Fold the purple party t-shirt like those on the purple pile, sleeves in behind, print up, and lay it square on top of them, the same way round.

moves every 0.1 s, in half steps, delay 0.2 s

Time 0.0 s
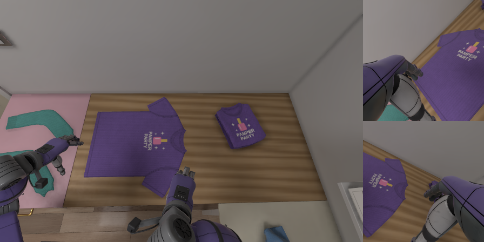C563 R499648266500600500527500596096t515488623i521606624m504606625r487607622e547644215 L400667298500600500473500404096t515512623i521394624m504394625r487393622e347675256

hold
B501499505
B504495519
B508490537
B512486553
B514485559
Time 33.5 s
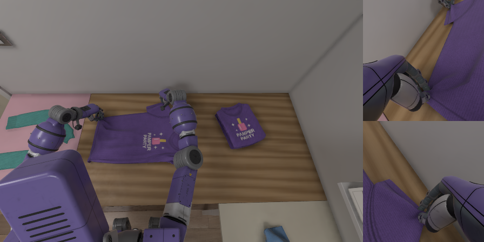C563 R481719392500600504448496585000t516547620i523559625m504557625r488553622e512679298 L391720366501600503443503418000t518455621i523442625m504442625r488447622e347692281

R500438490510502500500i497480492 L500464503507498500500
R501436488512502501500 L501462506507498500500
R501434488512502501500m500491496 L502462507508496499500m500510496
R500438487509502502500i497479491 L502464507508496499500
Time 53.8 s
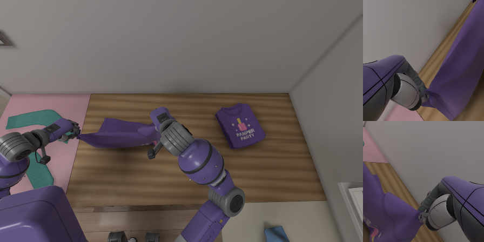C563 R482655325500598521452482586000t515548621i520560626m504557625r488551622e538662261 L391679325500599516453514413000t516453621i517441625m504446624r488448622e335680257

R504500534 L506500532 B483504500
R506498532 L506500532 B483504500
R507498530e494490505 L507500530 B484504500
R506500532e492492507 L507500530e513492513 B485503499
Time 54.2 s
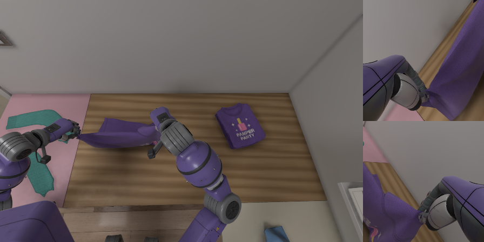C563 R482655325500598521452482586000t515548621i520560626m504557625r488551622e534662256 L391679324500599515454513412000t516453621i517441625m504446624r488448622e338679254

R507500530 L505500529 B486503499
R506500528 L504500528 B486503500
R505502526 L505500526 B486503500
R503500525 L505500526 B487503500
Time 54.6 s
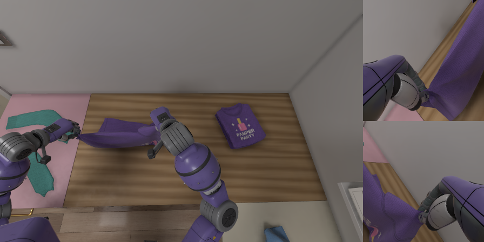C563 R483655325500598521453482586000t515548621i520560626m504557625r488551622e530660251 L391679324500599515454513412000t516453621i517441625m504446624r488448622e340678251

R505498524 L506500522 B488503500
R503500522 L504500521 B490502500
R504502521500498500500 L503500520 B490502499
R505500516 L504500518 B491502499
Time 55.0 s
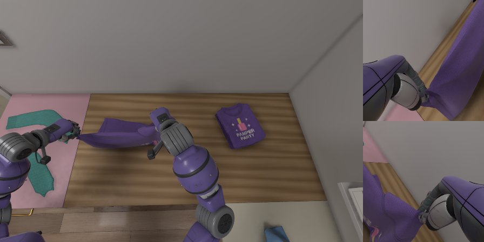C563 R482655325500598521452482586000t515548621i520560626m504557625r488551622e526660248 L391679324500599515454513412000t516453621i517441625m504446624r488448622e342677248

R502498514 L503500515 B492502500
R501500511 L501498511 B494502500
R501502511 L501500508 B496501500
R501500508 L502502507 B497501500
